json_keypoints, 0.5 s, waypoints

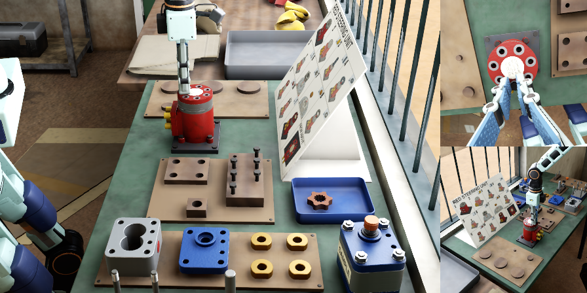R 462 58 968, -1 1 -100, -11 -99 -1, 12. Base. Camera 314 -1095 1527, 16 83 -53, 98 -21 -2
{"arm": {"points": [463.1, 56.6, 1088.1, 464.1, 73.8, 968.3, 460.7, 42.1, 968.0]}, "base": [0.0, 0.0, 0.000]}

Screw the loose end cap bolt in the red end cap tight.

{"arm": {"points": [462.2, 53.2, 1088.3, 471.5, 63.4, 968.3, 452.4, 44.1, 968.3]}, "base": [-0.1, 0.1, 0.000]}
